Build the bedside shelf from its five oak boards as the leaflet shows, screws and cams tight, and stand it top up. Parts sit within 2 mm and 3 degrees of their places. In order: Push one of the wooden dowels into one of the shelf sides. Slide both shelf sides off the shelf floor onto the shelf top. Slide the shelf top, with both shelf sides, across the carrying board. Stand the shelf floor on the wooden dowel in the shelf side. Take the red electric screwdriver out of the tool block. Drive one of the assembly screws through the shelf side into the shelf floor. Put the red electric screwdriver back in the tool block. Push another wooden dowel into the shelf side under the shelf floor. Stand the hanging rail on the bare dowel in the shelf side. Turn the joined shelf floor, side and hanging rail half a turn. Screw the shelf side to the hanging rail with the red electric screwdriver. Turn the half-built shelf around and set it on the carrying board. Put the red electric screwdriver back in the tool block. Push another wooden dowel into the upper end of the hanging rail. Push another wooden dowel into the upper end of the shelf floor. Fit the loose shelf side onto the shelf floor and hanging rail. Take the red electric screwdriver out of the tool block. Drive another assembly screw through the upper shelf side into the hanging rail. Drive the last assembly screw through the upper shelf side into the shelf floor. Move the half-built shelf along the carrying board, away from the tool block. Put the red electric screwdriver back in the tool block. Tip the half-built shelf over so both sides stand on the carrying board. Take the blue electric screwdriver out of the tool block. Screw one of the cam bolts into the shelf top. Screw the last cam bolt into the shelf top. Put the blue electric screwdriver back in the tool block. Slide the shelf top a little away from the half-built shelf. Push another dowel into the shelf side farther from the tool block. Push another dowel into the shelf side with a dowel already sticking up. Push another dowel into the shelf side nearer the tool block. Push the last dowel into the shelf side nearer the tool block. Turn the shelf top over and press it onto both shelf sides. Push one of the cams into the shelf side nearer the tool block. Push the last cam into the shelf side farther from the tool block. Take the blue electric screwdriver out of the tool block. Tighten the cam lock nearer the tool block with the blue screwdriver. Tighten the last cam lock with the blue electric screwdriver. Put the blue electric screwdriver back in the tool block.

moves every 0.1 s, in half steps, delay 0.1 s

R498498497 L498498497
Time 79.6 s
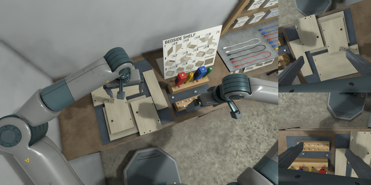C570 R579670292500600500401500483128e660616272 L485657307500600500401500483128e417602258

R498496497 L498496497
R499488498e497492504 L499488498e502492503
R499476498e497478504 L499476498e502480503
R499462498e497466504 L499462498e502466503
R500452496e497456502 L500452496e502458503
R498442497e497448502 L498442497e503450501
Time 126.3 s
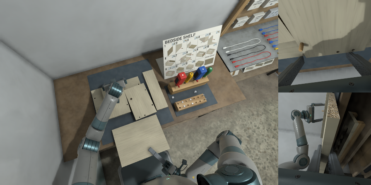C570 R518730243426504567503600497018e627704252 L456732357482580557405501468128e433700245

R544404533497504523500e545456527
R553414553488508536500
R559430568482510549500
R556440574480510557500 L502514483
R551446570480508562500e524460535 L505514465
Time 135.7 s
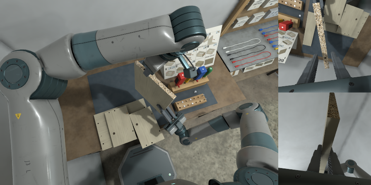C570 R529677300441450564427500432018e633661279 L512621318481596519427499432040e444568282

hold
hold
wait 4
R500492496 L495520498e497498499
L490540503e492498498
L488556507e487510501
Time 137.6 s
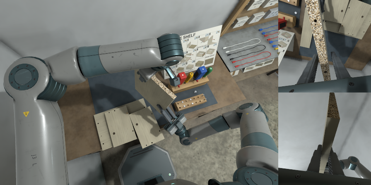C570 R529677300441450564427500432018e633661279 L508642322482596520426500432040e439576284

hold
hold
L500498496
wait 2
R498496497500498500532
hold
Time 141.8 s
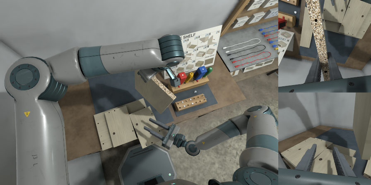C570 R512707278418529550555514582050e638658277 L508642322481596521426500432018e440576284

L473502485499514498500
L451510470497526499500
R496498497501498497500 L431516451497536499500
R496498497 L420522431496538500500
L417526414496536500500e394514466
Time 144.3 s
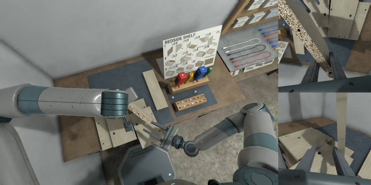C570 R511709275421536549553502585049e637659278 L482654296498595532417516447027e399587269

R500494500 L499500494497488502500
R500496500502500499500 L497498495497488502500
R501498497 L497498495498488501500
L495496496499488503500
R503498496 L495496496501488502500
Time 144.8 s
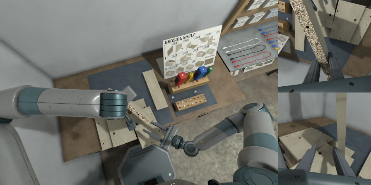C570 R511709275420537548552502585050e637659278 L483654297499594533426522437022e399589269

R503498496500502500500 L495494496501486502500
R503500496 L494494497501486502500
R503500496 L494494497501486502500
R503500496 L492494498499490503500e509490504
R503498496500500500500 L496494497500494504500
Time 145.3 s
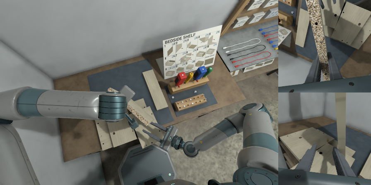C570 R511710274420537548552502585050e637659278 L482654297499594535436526428018e399590269

hold
hold
hold
R498498497
hold
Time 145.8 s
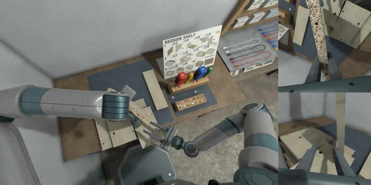C570 R512710274420537548552502585050e637659278 L482654297496593535436525427018e400589270

hold
hold
hold
R499500498
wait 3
L484488509
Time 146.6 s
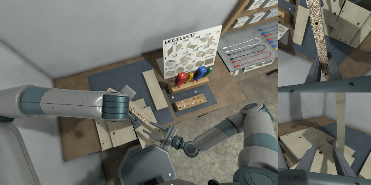C570 R511710274420537548552502585050e637659278 L482654297496593535436525427018e400588270

L467484523
L453478538499504498500
L450478542500508500500
L467484535496518505500
L485492522492530509500
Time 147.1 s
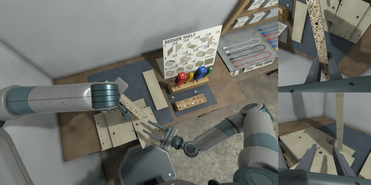C570 R511710274420537548552502585050e637659278 L474651305496594534432522430018e394588265

L502496512489540513500
L510498510488544516500
L512498509488546516500
L509500504487544514500e520486512
L512502489490538510500
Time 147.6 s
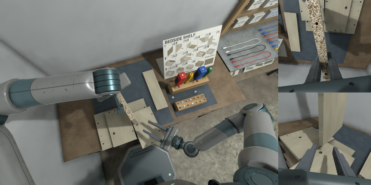C570 R511710274420537548552502585050e637659278 L475652308493597525411505455018e398585268

L518506467492528509500
R498498497 L526508444494516506500
L528510431497508502500
L527510430
L522508437
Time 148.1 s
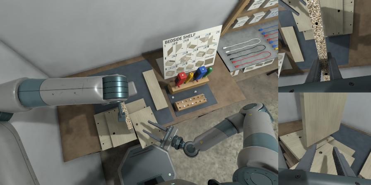C570 R511710274420537548552502585050e637659278 L480655298492597524406501467018e402585270

L512504456
hold
hold
L500494496
hold
L502494495
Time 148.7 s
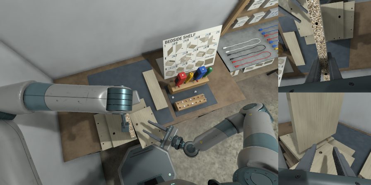C570 R511710274420537548552502585050e637659278 L482657293492597523405500467018e403586271

L504502495497500499500
L506510494496500500500
L504510495
hold
hold
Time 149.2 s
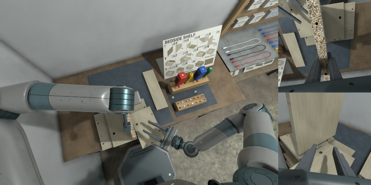C570 R511710274420537548552502585050e637659278 L483659293492597522405499467018e404587272

hold
L497494495
L497496495499502498500
L498496497
hold
L500494496497500499500
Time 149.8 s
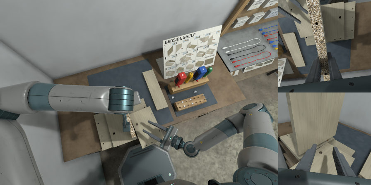C570 R511710274420537548552502585050e637659278 L483659293493597522405500468018e404588272

hold
hold
L500496496
L499500494
L499504494
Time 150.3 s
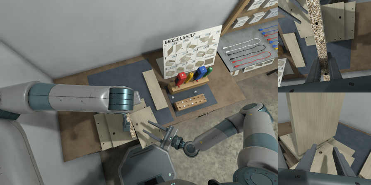C570 R511710274420537548552502585050e637659278 L483660293492597522405500468018e404588272

L499506494
hold
L500498496
L498504497496500497500
L498512497495500498500
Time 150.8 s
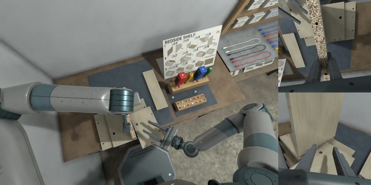C570 R511710274420537548552502585050e637659278 L483661293492597522405500468018e404589272

L498518497
L500522496494500497500
L500526496492500498500
L500530496491500496500
L499534494
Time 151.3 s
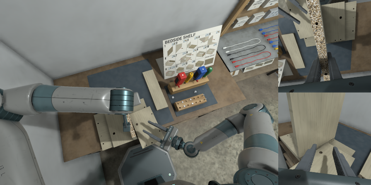C570 R511710274420537548552502585050e637659278 L483663294492597521405500468018e404591272

L499538494489500497500
hold
hold
L498530497
hold
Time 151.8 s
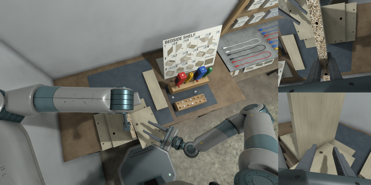C570 R511710274420537548552502585050e637659278 L483665293493598520405500468018e404593272

L498530497494500497500
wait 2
L498520497
L498512497496500497500
L500502496
R499498498 L500494496497500499500
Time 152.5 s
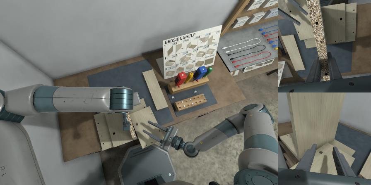C570 R511710274420537548552502585050e637659278 L483665293493598519405500468018e403593272

hold
hold
hold
L502494495499500498532
L500492496
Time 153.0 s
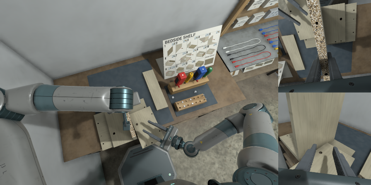C570 R511710274420537548552502585050e637659278 L483665293493598519405500468018e403592272

L500494496e496490497
Le499492498
L498500497498500501500
hold
hold
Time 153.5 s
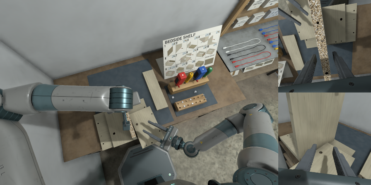C570 R511710274420537548552502585050e637660278 L483664293494598519405500468050e404591272

hold
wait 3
L497500499
hold
hold
hold
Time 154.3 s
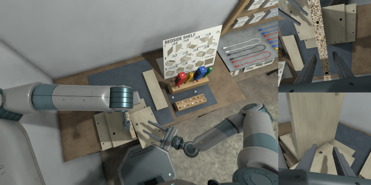C570 R511710274420537548552502585050e637660278 L483664293493598518405500468050e403591272

L500476491
L502452487
L504422482
L506410478
L504410479
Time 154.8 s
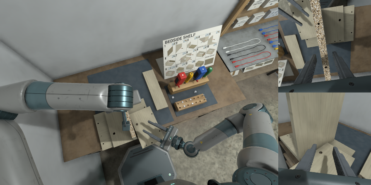C570 R511710274420537548552502585050e637660278 L484653291494598519405500468050e404583271

L504424482
L502452487
hold
L498494497
hold
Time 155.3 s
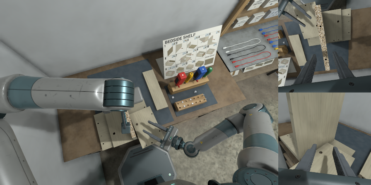C570 R511710274420537548552502585050e637660278 L484643289493598518405500468050e404576270

hold
L498498497
R498488497e497486504 L498488497e497490499
R499474498e497470504 L498474497e497476499
R499460498e497456504 L498460497e497462499
R501460497e498458501 L498460497e498464501
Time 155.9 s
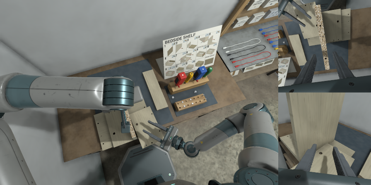C570 R511707274420537548552502585050e637656278 L484640289493598518405500468050e404573270

R500472496e498470501 L498472497e498476501
hold
hold
hold
hold
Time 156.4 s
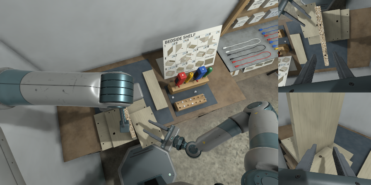C570 R511703274420537548552502585050e636652278 L484636289493598518405500468050e404569270

hold
hold
L500498496 B496496500
B486488500
B473478501
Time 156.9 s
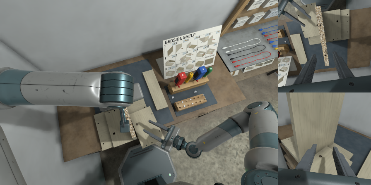C570 R513703273421537548552502585050e639652276 L485637288494598518405500468050e407569269

B464470501
B458466501
B458465500
B462469500
B471476501
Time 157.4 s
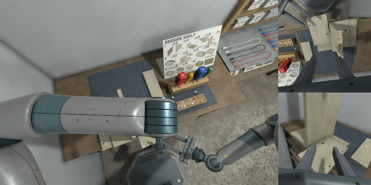C570 R538703257420536548552502585050e662652262 L511635272493598519405499468050e430569254

B482485501
hold
hold
hold
R501498497
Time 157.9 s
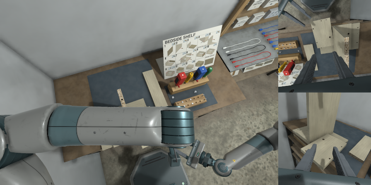C570 R540703255420537548552502585050e666652260 L513637271494598518406500467050e434570250

hold
hold
hold
hold
hold
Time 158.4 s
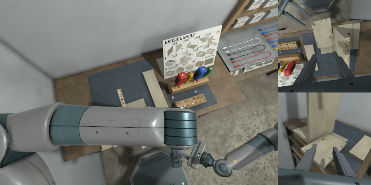C570 R542703255420537548552502585050e666652259 L515636270493598518405500468050e434569250

hold
hold
hold
hold
hold
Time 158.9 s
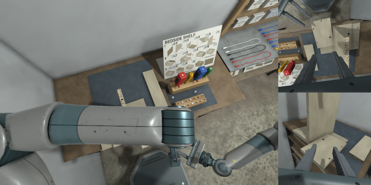C570 R541703255420537548552502585050e666652259 L514636270493598518405500467050e434569250

hold
hold
hold
R498498522494506506510
R498498549486514512500
R499498588474524519500
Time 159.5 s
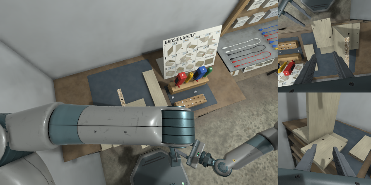C570 R541703257420536548553505584060e667651260 L514636270493598518405500467050e434569250

R502496614465532527500
R507492631458540531500e505474520
R513490633455544534500e502476520
R517484628453546535500
R521482619452546534500
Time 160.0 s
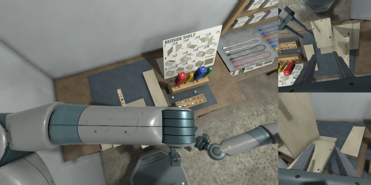C570 R542702283427535558568540561060e668647263 L514636270493598518405500467050e434569250

R524478608451546535500
R525476598452546534500
R527472588452548534500
R529470580452548534500
R528466574452548534500
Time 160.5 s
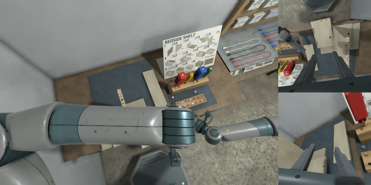C570 R548697306439542568567573515060e669643265 L514636270493598518405500467050e434569251

R527464568452548534500
R524460562455548534500e493476525
R521458557455548534500
R519454554456548536500
R516454548457548538500 L503500496499500498495
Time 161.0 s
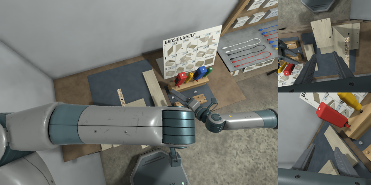C570 R553690321452553570542584465060e668637269 L514636270493598518405500467050e434569250

R514454545457550538500 L522506494499506494500
R512456542459550537500 L552512491497512486500
R509456541459550537500 L592522487495522475500
R511460540462550538500 L622530484492528465500
R510466538461552536500 L646534478492534457500
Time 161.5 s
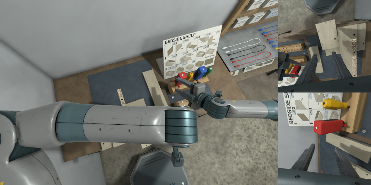C570 R556680332462563567498572431060e665635273 L525639269504599516403508476045e438576254

R511472535461554536500e473496525 L656534472494538448500
R509478532461556533500e471498526 L660528458498540439500
R511482528463556532500 L657522448502540430500
R512488525464558530500 L644510442507538423500
R514494524465560527500 L627500440511534418500
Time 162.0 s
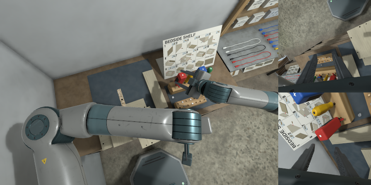C570 R559675340471574561451543424060e659635278 L559646262547588506412547502045e443603257

R515500523465562527500 L605492438516530415500
R515504523465562524500 L587484439518524414500
R518506520467562523500 L570476440522518412500e468684399
R516506516471560521500 L556472445523512411500e475672386
R513504511476552518500 L540470452526504412500e477656378
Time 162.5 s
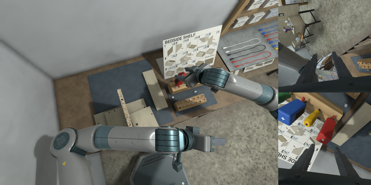C570 R563676345482584551415512449060e651638281 L581644250590543500458587526045e439642241

R509504508481542515500 L525470463525498417500
R507502505489526509500 L510478476518494442500
R503500501 L501488490
hold
hold
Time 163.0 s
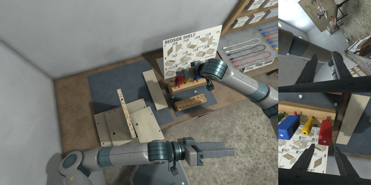C570 R565677347486588545404500471060e648640282 L585639244600500504499592538045e437659226

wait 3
R498496497 L499496494
hold
hold
R498496497
L500498496
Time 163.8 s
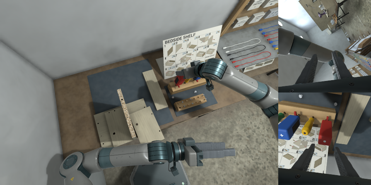C570 R564677347486588545404500470060e648640282 L585639244600499504499592538045e437659225

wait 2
L496492493507494480500
L493486495512486461500
L484486500518478446500
L468490509520466438500
L451500519522456437500
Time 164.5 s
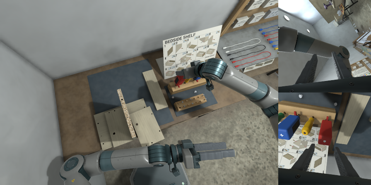C570 R564677347486588545404500470060e648639282 L584637245597477512516587546045e436662221

R499498498 L435520532519442441500
L423538546519432452500
L416566559516422471500e544598358
L416584570510416490500e549586358
L423600575507414508500e556576358
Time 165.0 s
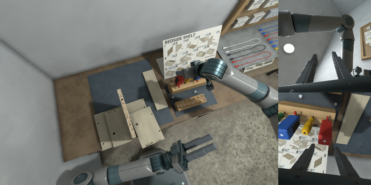C570 R564677347486588545404500470060e648639282 L569645254568442544517572568045e443682195

L430604576501414522500e563566363
L435604569499418535500
L435600560495422544500
L432594547494426551500
L425588533490428556500
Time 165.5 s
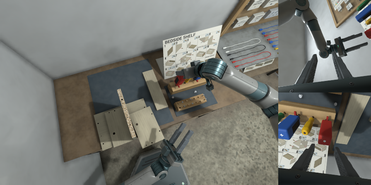C570 R564677347486588545404500470060e648640282 L554667269542452577460567563045e457693167

L411580513487432558500
L396574494483436560500e566504353
L378562470480442562500
L365552452477448561500
L359540433475456558500
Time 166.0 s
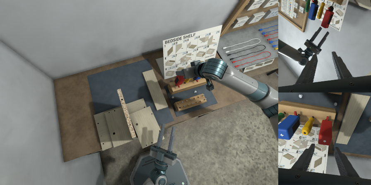C570 R564677347486588545404500470060e648639282 L533683270516475595412541526045e470693135

L360528423476464550500e533452343
L366518417475470546500e525444357
L378512422479476540500e519442379
L398508433482482533500e518450405
L424504451488486523500e511462434
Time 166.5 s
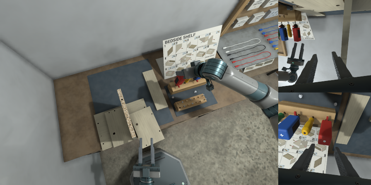C570 R564677347486588545404500470060e648639282 L505689253498496600400508499045e475682105

L457500472493492513500
hold
hold
hold
hold
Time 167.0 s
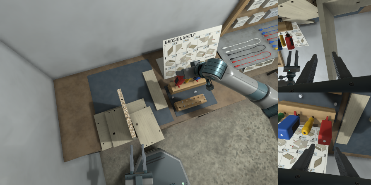C570 R564677347486588545404500470060e648640282 L498690249494500600400500494045e476679101

hold
hold
R501498497 L499500498
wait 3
R500520500 L493500520500490500500
R502546503500498500500 L484500546500478500500
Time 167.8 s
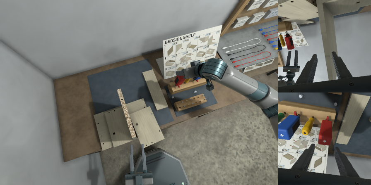C570 R564677347486588545404500470060e648640282 L497690249493500600400500493045e477680102

R502572503 L477498573500466500500
R505582504 L472498589500460500500
R503584501 L471500595499466498500e605546601
R501580497 L469500596499478498500e565542603
R498568497 L467500588
